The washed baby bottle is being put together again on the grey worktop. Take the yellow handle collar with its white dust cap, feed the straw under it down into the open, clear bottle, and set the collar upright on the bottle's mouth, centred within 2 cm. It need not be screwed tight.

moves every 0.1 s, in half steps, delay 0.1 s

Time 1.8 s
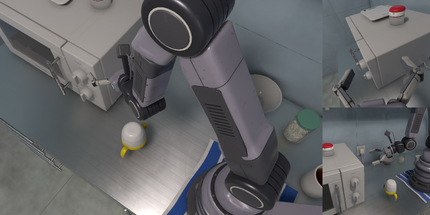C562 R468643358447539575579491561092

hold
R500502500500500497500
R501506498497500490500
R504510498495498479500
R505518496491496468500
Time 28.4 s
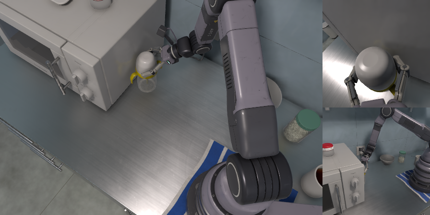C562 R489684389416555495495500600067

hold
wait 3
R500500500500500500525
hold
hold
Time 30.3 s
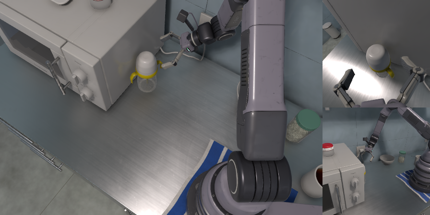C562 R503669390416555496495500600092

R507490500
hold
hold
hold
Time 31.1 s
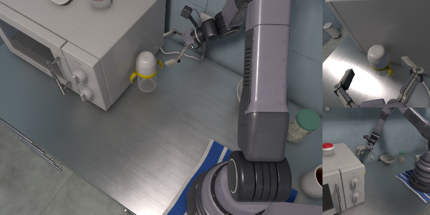C562 R504667390416555495495500600092

hold
hold
hold
hold
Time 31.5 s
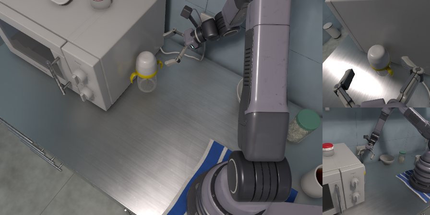C562 R504667390416555495495500600092

done
